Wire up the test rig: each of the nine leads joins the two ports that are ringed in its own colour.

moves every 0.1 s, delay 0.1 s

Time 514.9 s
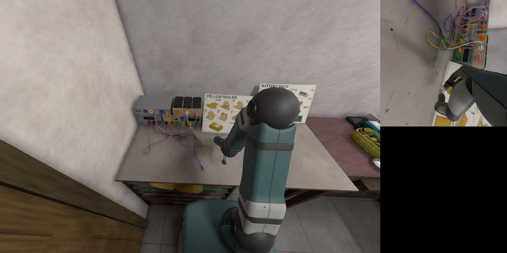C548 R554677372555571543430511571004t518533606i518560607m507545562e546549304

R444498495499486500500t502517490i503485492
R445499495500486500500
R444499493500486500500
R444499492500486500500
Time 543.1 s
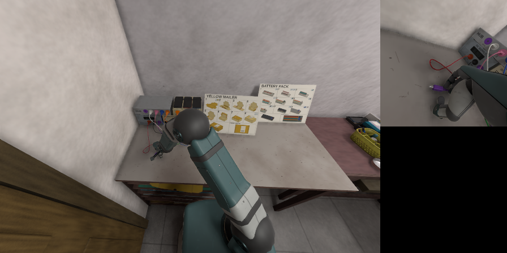C548 R447692361493600495443500582012t517528607i517566608m507544574e502566306

R500492500
R500485500
R498480499
R497480498500499500500
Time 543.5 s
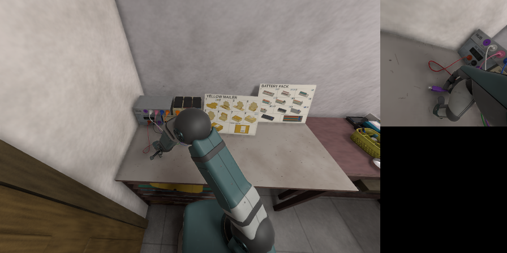C548 R447689361493600495443500582012t517528607i517566608m507544574e503564305

R497487498
hold
hold
hold
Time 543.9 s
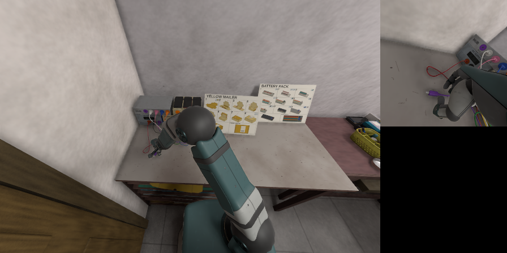C548 R446684360493600495443500582012t517528607i517566608m507544574e504561303

R499498501503495498500
R497496502506490496500
R494496503510482492500
R494498502512477489500
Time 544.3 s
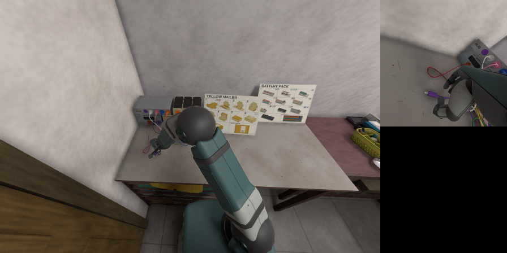C548 R446683361497600500435498576012t517528607i517566608m507544574e504560302

R495501500511479489500
R498501499508485493500
R500501499504492496500
hold
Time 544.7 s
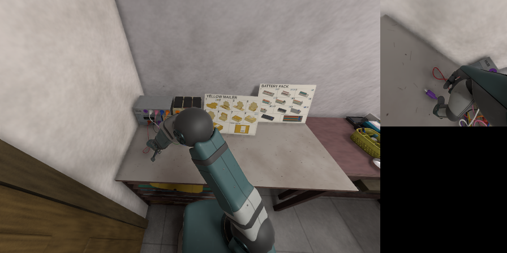C548 R444683362508599514418499557012t517528607i517566608m507544574e503561302

hold
R498509499
R497518497500500501500
R497523497
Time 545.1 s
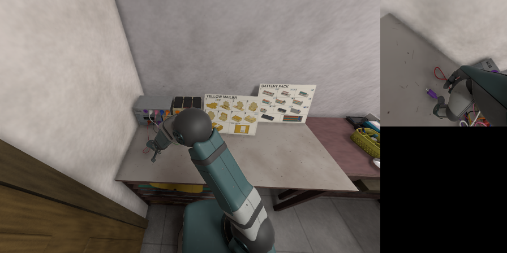C548 R444685361509599515417499556012t517528607i517566608m507544574e502562302

R499521499t501505500i501495500
R500514500
R500507500t500504500
R499501499i500495500
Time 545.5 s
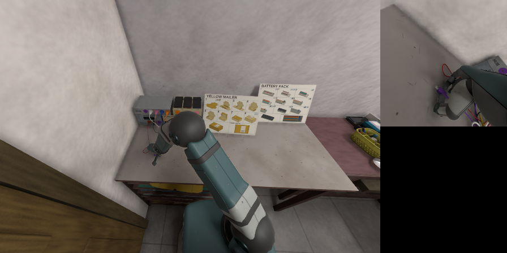C548 R444693361508599515417499556006t518532607i518562608m507544574e499567305

R500500498500499500500t500501500
Rt500502500i500496501
Rt500503500i500495501
R500501500t500501500i500499500
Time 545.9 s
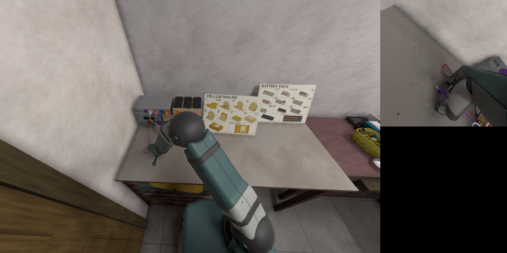C548 R443693360508599515417499555002t518533607i518558608m507544574e499567305

R500501500500500500500t500501498i500498498m500500499
Rt501504497i501496497m500500497
Rt501506497i501495497
Rt501505498m500500497
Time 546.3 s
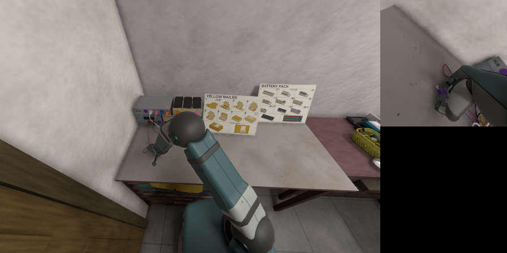C548 R443693360508599515417499555001t518534606i519557607m507544573e499567305

R500500500497504502500i501495498m500500497
R500500500494509504500t500504499m500500497
R500500501491515507500t500503499i501496499m500500497
R501501501489519509500t500502499i500498499m500500497
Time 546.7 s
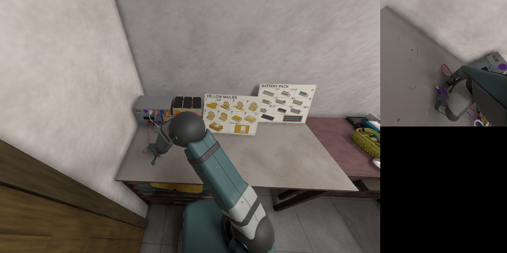C548 R443693360506599509421499562001t518534606i519557608m507544569e499567305

R501501501488522511500t500501499m500500497
R502501500489523512500m500500499
R502501500490523514500
R502501500491522515500t500501500m500500501
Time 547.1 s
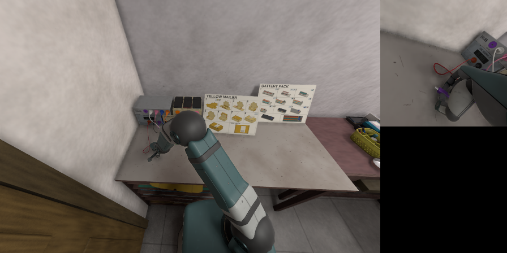C548 R443693360490599494444500583001t518534606i518557608m507544566e499567306

R501501499492522516500
R501501499493521517500
R502501499494520519500
R502502500495519519500
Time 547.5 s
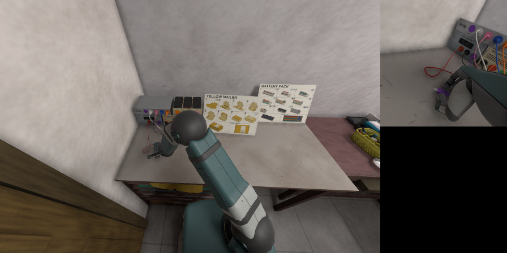C548 R442693359465593490472500596002t518534606i518557608m507544567e500567307

R501502500497515516500
R501501500498510512500
R500501500499505507500t500502499i500497498
hold
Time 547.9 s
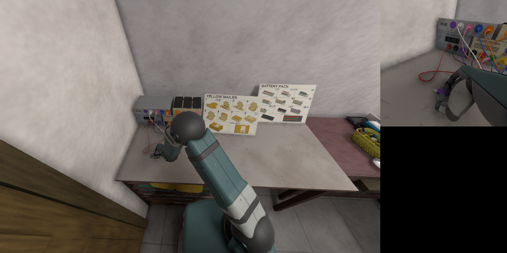C548 R442693359445583495491500600002t518534606i518557608m507544567e499569308

hold
hold
Rt500505498i501494497
Rt501510496i502489495
R500501501t502516492i503484491m500500499
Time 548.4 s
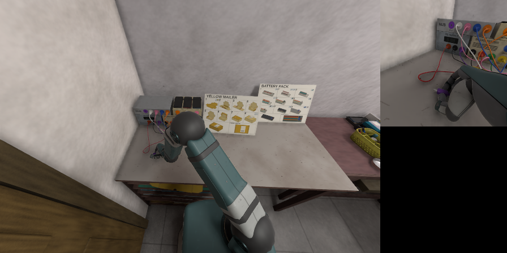C548 R442693359444583495491500600001t518534606i518557607m507544567e499570308

R500500501t502518490i504483489m500501497
R500493501t502519489i504482488m500500497
R499484501499502501500m500500497
R498475505496505503500t501516491i503485490m500500498
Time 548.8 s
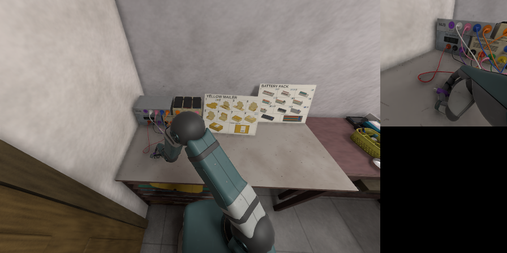C548 R442692360444583495491500600001t519535606i519556608m507545565e499569308

R496471509493509505500
R493471516489513508500i503485490
R491475520486518511500
R489480524483521513500t501517490i503484489
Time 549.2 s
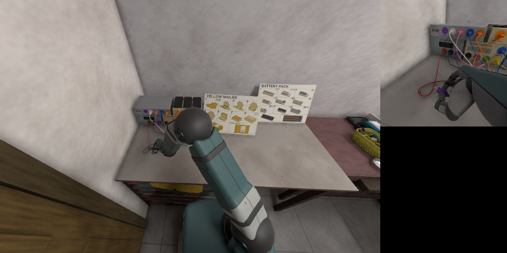C548 R440681363438578494502509600001t519535607i519556608m507545563e503563305

R488483526482523514500t501519488i503483488
R487485527482524514500
R487485527482524514500
R487484527482524513500
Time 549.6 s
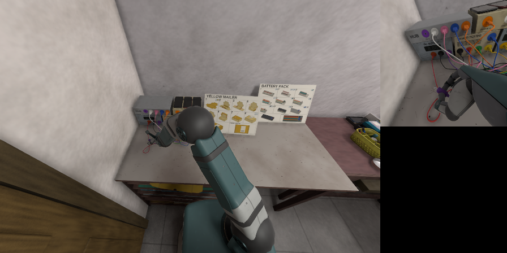C548 R434673373423564499528536589001t519535607i519556608m507545563e504563305

R488484527482525513500
R488485526483525513500
R487484526484525513500
R486484526484525512500
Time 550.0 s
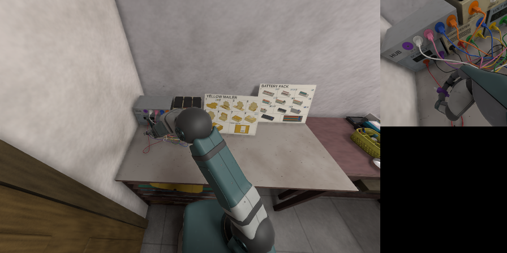C548 R429667383415551511544560567001t519535607i519556608m507545563e503565307

R486484526484525511500
R487484526484525511500
R487484526485526511500
R487486528486525510500
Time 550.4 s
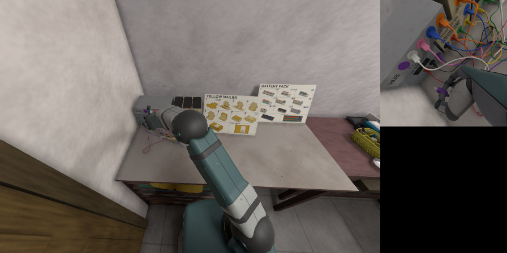C548 R422659396415541533550581529001t519535607i519556608m507545563e500570309

R488489529488523509500
R491494531491519507500
R494498532493515505500
R497502528496510503500
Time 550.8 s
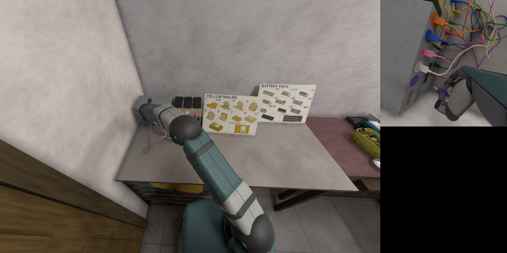C548 R418655408424538552544590499001t519535607i519556608m507545563e497579314

R499504522498505501500
R500502513500502501500
hold
hold
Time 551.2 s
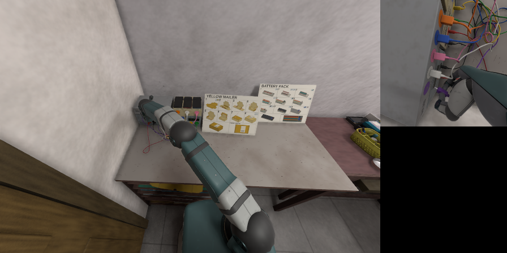C548 R417656417428539558541591490000t519535607i519556608m507545563e495591319

hold
hold
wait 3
R500500501500498499500
R499501502501496498500
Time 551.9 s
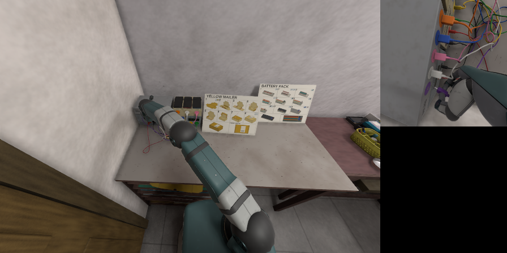C548 R417656418428538558541591491000t519535607i519556608m507545563e495591319

R498502504502494497500
R497502505503493496500
R497502506502493496500
R498502505502495497500
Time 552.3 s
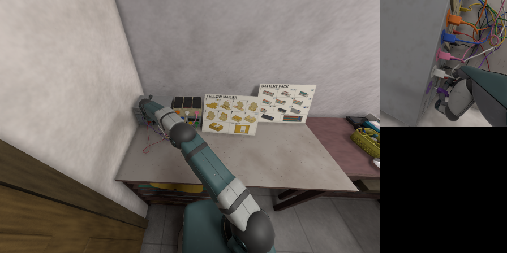C548 R416657419426540554545589496000t519535607i519556608m507545563e494594321

R499500504
hold
hold
R500500500
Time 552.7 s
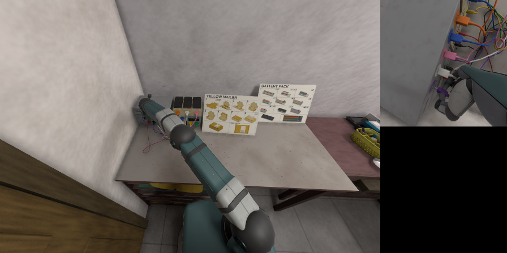C548 R416657420424541551547588500001t519535607i519556608m507545563e494597322

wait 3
R500499501
R500499502
R500500502
R500500502
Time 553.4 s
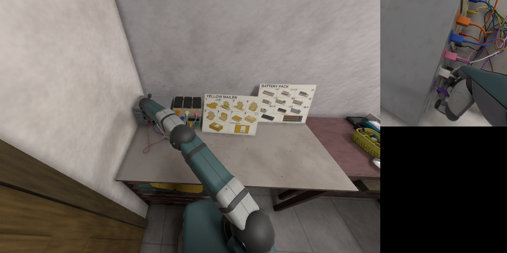C548 R416657421424541551547588500000t519535607i519556608m507545563e494598322

R500500502
R500500502
R500500503
hold
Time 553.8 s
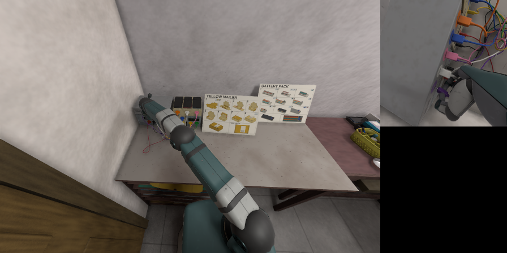C548 R416657422424541551547588500000t519535606i519556608m507545563e494599322

hold
hold
hold
R501500501500501501500
R502499501
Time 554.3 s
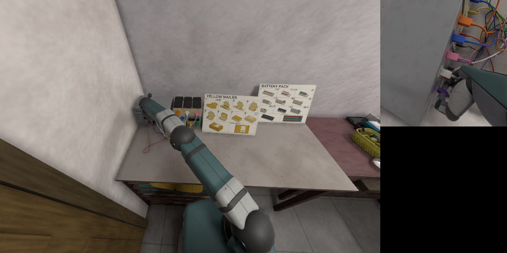C548 R416657422425541551547588500000t518535606i519556608m507545563e494600323

R502499501
R502499501
R503498501
hold
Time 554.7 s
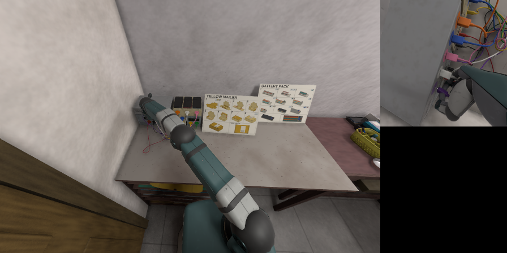C548 R416656422425540552547588499000t518535607i519556608m507545563e494598322

R502499502500500500500
hold
hold
R502499501
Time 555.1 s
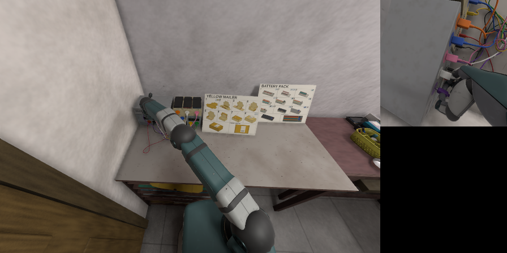C548 R417656422425540552547588499000t518535607i519556608m507545563e495598322

hold
hold
hold
hold
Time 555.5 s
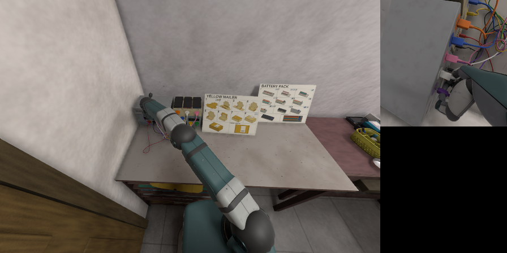C548 R417656422425540552547588499000t518535607i519556608m507545563e495597322

hold
hold
hold
hold
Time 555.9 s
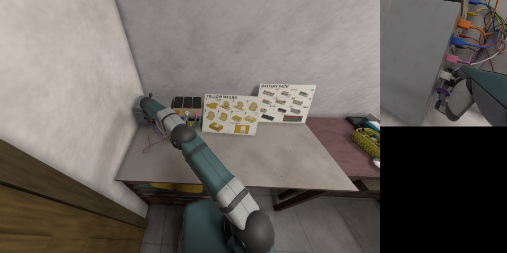C548 R417656422425540552547588499001t518535607i519556608m507545563e495597322

hold
R501500503
R501500505
R501500506
R501500507500501500500
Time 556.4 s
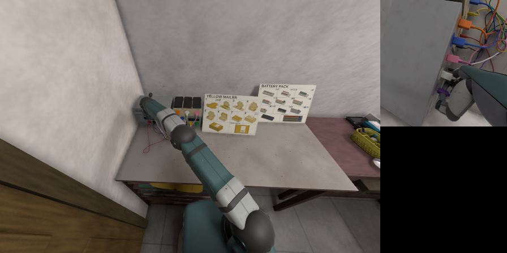C548 R417656423425540552547588499000t517535607i519556608m507545563e495599323

R501499507
R501499508
R501500506
hold
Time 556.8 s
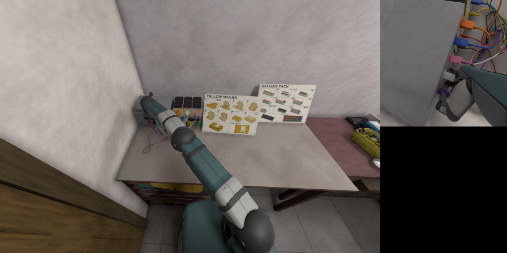C548 R417656425425540553547588499000t516535606i519556608m507545563e494603324

hold
R500500505
R500500506
hold
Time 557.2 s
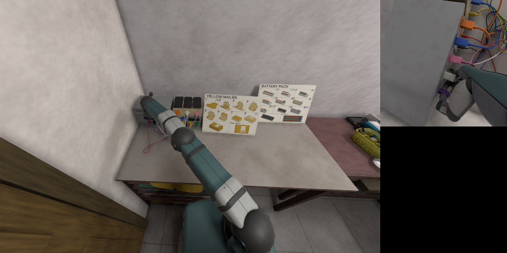C548 R417656425425540553547588499000t515535606i519557608m507545563e494604325

hold
hold
R501500504t505517491i503484490m500500501
R501501502t504509496i501492495m499499505
R500501501t503499501i499503499m499501507
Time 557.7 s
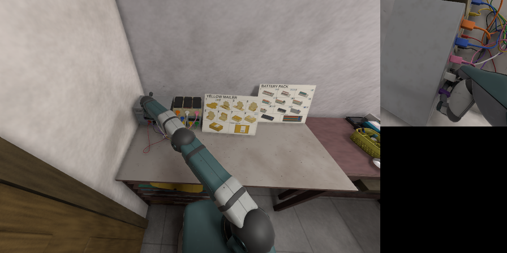C548 R417656425425540553547588499000t515535606i519557608m507545563e494605325

R500500499t503495501i499507500m499499509
R501500492500499500500t503494501i499508500m500500508
R503499480500498500500t502494500i499508500m500499506
R506493464500497500500t501494500i499508499m500500504
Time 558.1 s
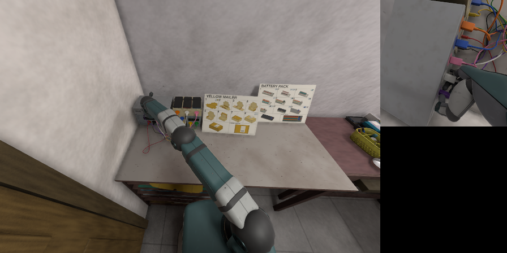C548 R418656424425540553546589499007t517531607i518562608m506544572e495600323

R512488452500497499500t500497500m500500501
R523481449500494497500t499500500i500501500m500500499
R534476452500491493500t499501500i500498501
R543475462500483486500
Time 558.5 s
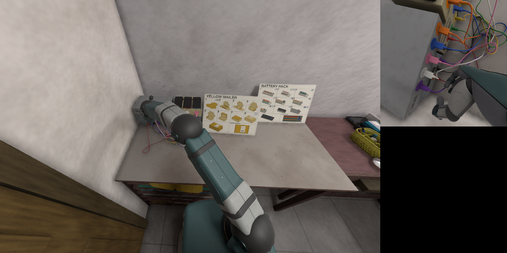C548 R423652407423540550547588502015t518526607i517570607m506543575e500574313

R547478473501475481500i500498500
R548482483500470478500
R548484487499468478500
R547484488497467480500
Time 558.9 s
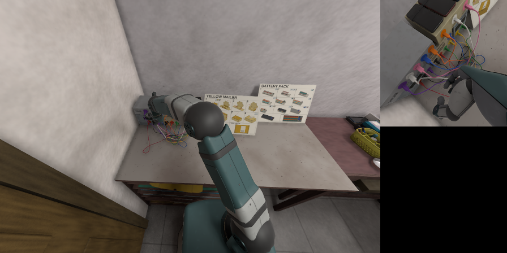C548 R441643394422557527562575520013t517527607i517567608m506543574e511558305

R546484488496467481500
R546484488494466483500
R546484488493465484500
R546484488492466487500
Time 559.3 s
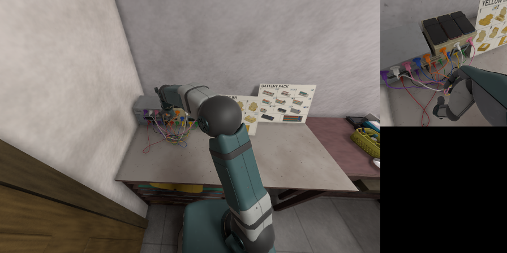C548 R460637387436576491565560547013t517527607i517567608m506543574e518553302

R543485489491467489500
R534488491492473492500
R523492494494481495500
R512496497497490498500
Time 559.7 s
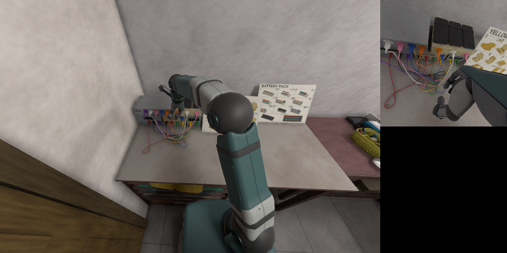C548 R477632381460582459548557567013t517527607i517567608m506543574e524551303

hold
R501500500
hold
Rt500502500i500498500
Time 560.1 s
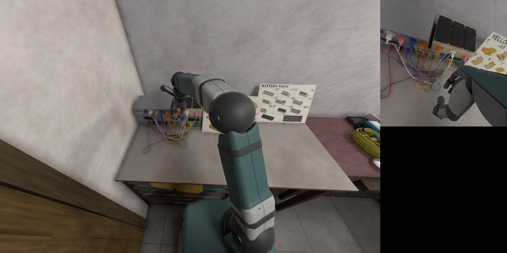C548 R481631380465581453543558569013t517527607i517567608m506543574e525551303

R503501501501504501500t500502499i500497499m500500499
R506503502503509502500t500501500i500498500m500501500
R513506504506517504500t500503499i500496499m500500499
R518508507508525506500t500501500i500500501m500500501
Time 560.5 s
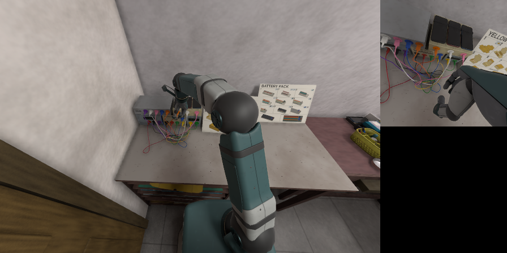C548 R482632381460582458548557567010t517529606i518565607m506544574e525550302

R522510509510531508500t500502499i500497499m500500499
R523511509510532510500t500499500i500501500m500500501
R524512509510533511500
R524512510510533512500t500499501
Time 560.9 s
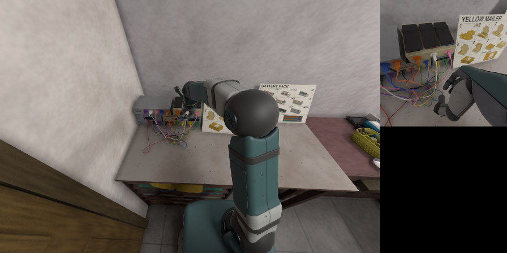C548 R489635385442580486564556553008t517531606i518563607m506543573e531546296

R524513512510533513500
R524513512509532514500
R524514513509532516500
R523514515508532517500
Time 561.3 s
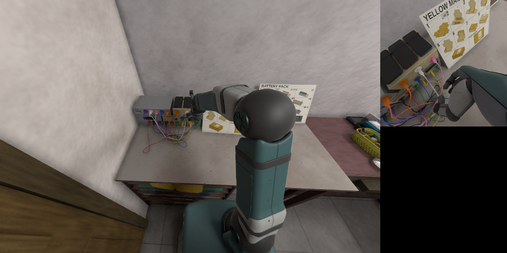C548 R498640392431565531572564525009t517530607i518565607m506543574e534543292

R523516517508531518500
R521517518508530519500
R521518519508529520500
R520518521509529522500
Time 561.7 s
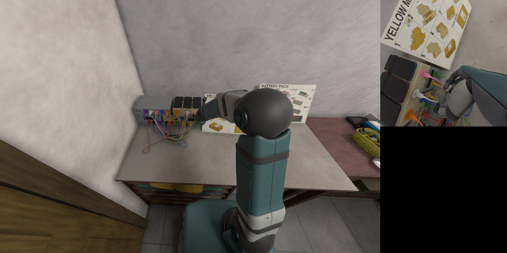C548 R507646400438542567559580504009t517530607i518565607m506543574e536544295

R519519521509527523500
R517518521508525522500
R514514517506519518500
R510509512505512513500
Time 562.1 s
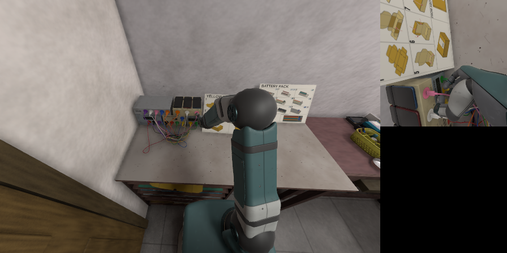C548 R514653409458517589532595497009t517530607i518565607m506543574e535550304

R506505506503506507500
hold
hold
R500500500500500500500
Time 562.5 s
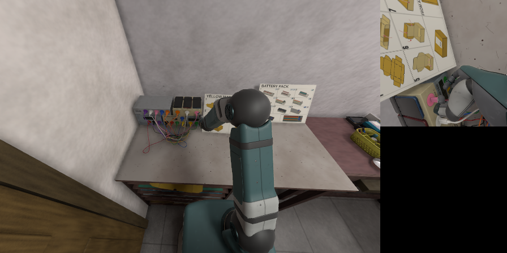C548 R517654412465510593524597499009t517530607i518565607m506543574e535552308

Rt500501500i500499501
R498500503
R495500507500499500500i500499500
R491502512
R489502514500498500500
R489502514
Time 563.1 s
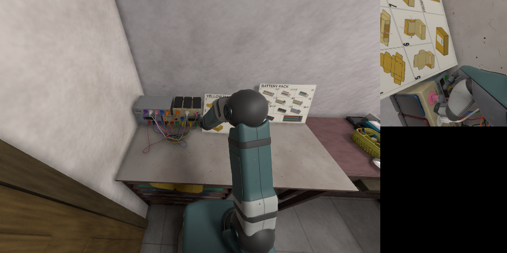C548 R515654414464510593523597499008t517531607i518564608m506543574e534554310

R491502511
R494501507500499500500
hold
hold
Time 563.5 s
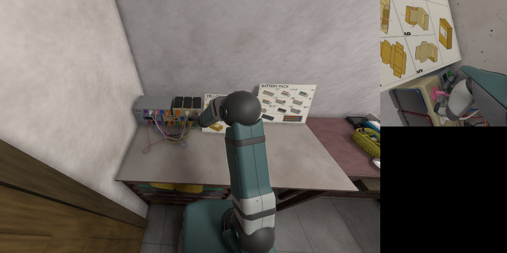C548 R511655419462510592524597499008t517531607i518564608m506543574e533556313

R500500501t500503500i500497500
Rt500504500i500495500
hold
Rt500503500i500495500
